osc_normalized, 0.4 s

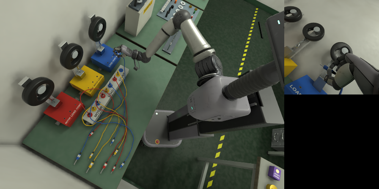R 537 -351 155, 83 -5 -55, 54 -18 82, 1, tips 15 29 90, 16 46 92, 5 37 54, -9 35 48. Base. Camera 474 205 891, -15 -36 -92, -99 -2 17

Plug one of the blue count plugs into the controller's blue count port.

[-0.022, 0.078, 0.026, -0.375, 0.018, 0.272, 1.00, 0.000, 0.000, 0.000, 0.000, 0.000, 0.000, 0.000, 0.000, 0.000, 0.000, 0.000, 0.000, 0.000, 0.000, 0.000]
